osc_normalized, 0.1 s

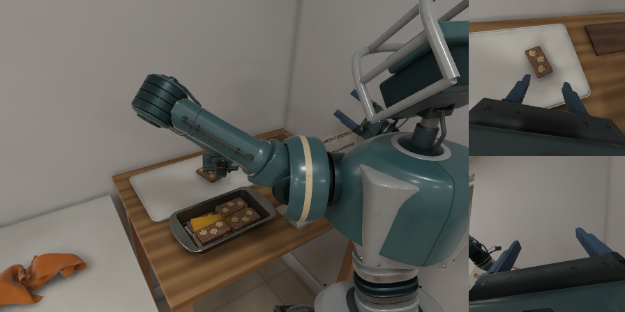R 417 4 321, 45 77 45, 75 -60 28, 110. L 380 404 86, 65 12 -75, 14 -99 -3, 64. Base. Camera -475 356 678, 85 0 -53, 1 -100 2

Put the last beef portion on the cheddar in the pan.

[0.000, 0.000, 0.000, 0.000, 0.000, 0.000, -1.00, 0.040, 0.014, -0.012, 0.000, 0.002, 0.108, -0.16, 0.000, 0.000, 0.000]
